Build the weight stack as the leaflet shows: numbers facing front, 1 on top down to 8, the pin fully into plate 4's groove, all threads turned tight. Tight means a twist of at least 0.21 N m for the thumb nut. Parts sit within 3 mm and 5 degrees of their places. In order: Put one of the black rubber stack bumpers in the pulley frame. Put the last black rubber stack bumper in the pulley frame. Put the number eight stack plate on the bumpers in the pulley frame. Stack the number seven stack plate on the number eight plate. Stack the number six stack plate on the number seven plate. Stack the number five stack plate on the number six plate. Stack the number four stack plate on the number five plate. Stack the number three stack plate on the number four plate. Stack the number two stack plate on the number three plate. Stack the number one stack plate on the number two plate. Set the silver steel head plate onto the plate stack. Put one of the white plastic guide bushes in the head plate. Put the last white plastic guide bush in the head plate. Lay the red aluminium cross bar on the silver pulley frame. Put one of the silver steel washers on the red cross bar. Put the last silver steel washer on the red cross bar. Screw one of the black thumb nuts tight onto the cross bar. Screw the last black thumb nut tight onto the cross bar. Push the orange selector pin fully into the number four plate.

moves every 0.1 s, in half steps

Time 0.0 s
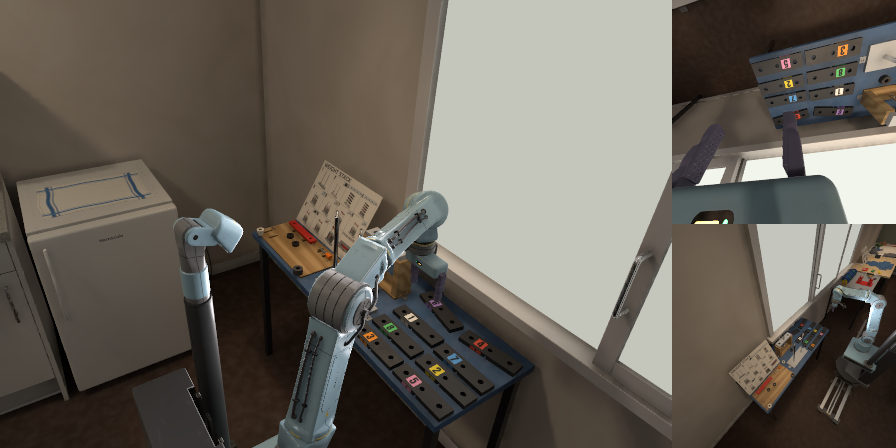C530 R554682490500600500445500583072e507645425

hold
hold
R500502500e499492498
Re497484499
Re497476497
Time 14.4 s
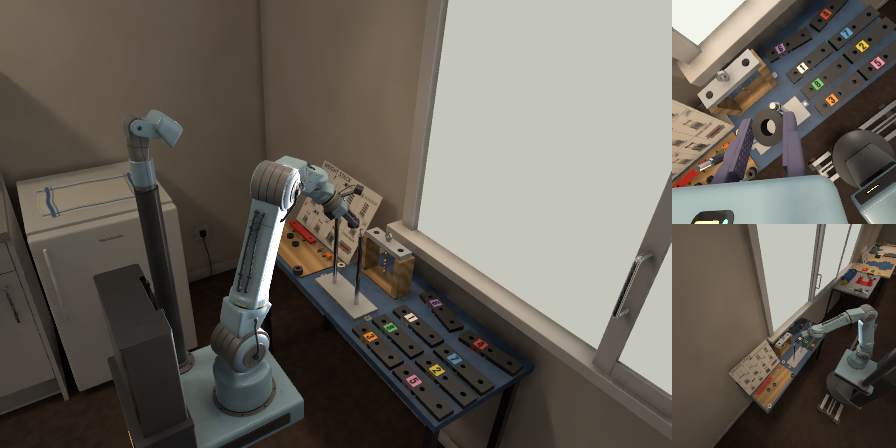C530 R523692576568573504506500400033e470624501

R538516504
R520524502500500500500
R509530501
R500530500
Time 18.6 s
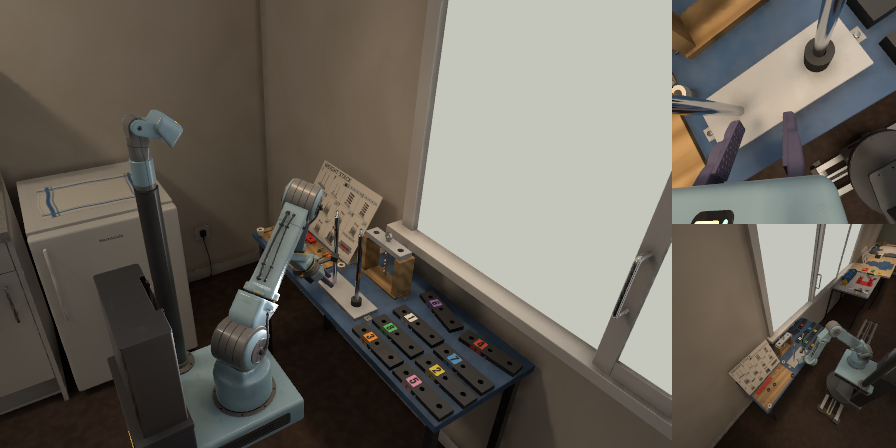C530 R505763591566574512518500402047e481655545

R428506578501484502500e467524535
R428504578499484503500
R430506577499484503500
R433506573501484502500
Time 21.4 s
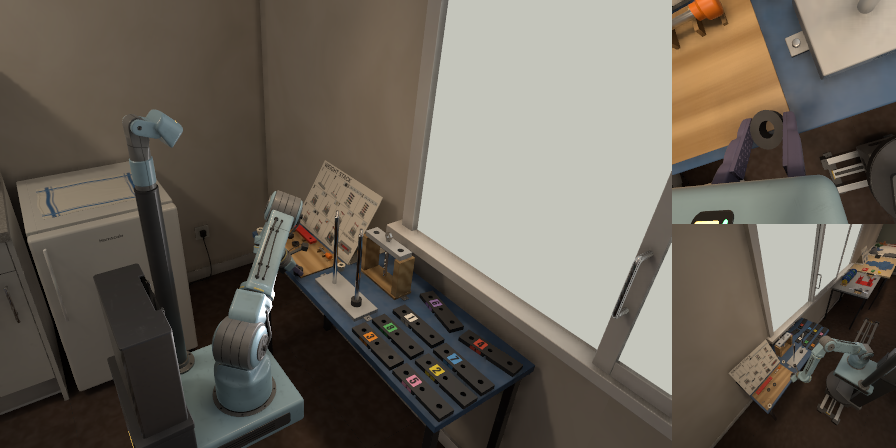C530 R476774623559576526540500408032e467673562

hold
hold
hold
R500500500500500500505
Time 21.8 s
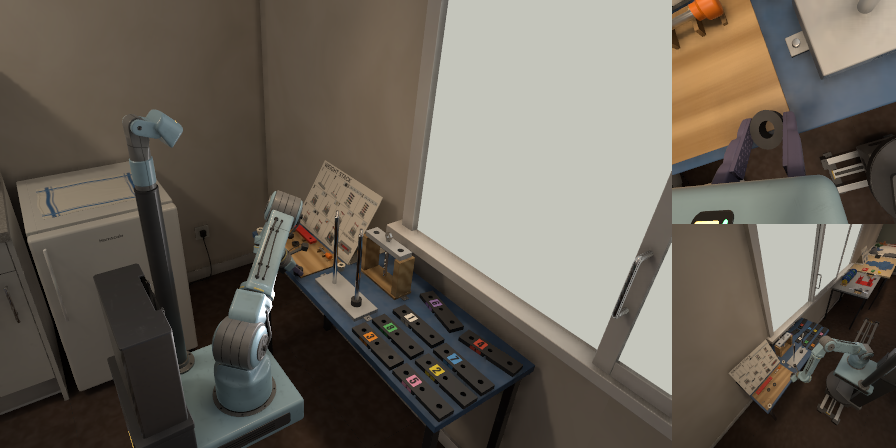C530 R476774623559576526540500408033e467673562

hold
hold
R500478500
R504454498500502500500
R511430495500510500500
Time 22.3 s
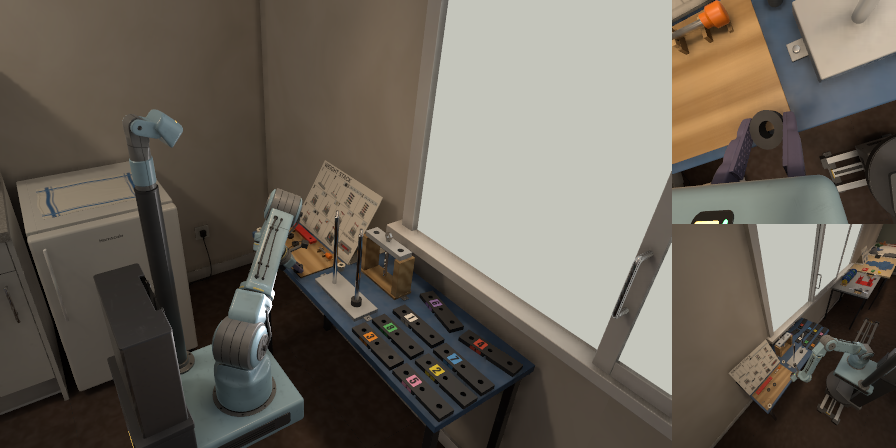C530 R476770623559576526539500408033e467670560

R520416490498520501500
R524406486500528500500e505452465
R527404482500532500500e506456467
R529404481499532498500
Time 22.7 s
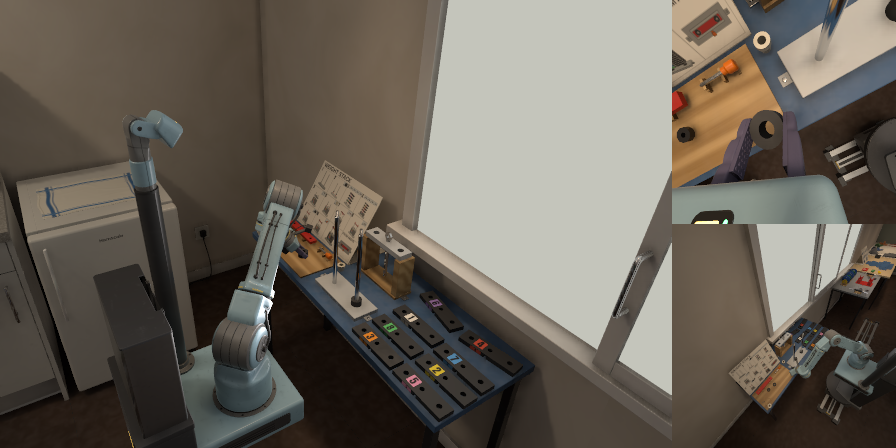C530 R480753621562577516524501403033e468660553

R530404483499532498500
R530404483500532500500
R531406481500534500500
R529404481500534500500
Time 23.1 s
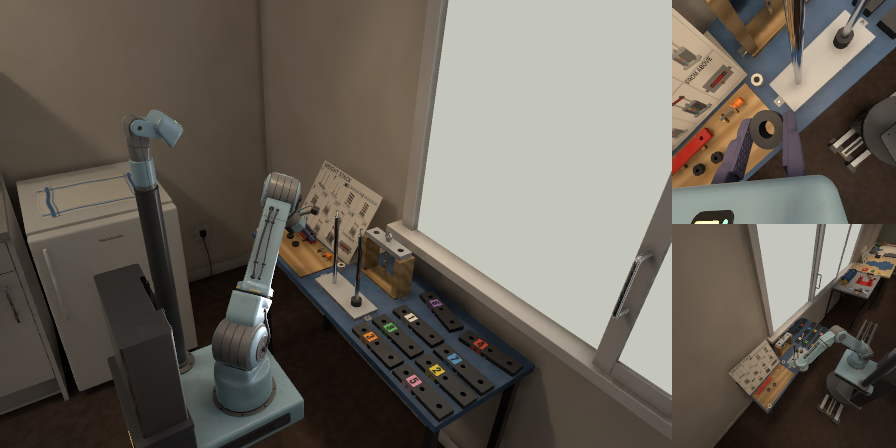C530 R488729616564577498497500400033e467651546

R527404482500532500500
R529404481499532498500
R529404481499532498500
R526410485500532500500e498494494
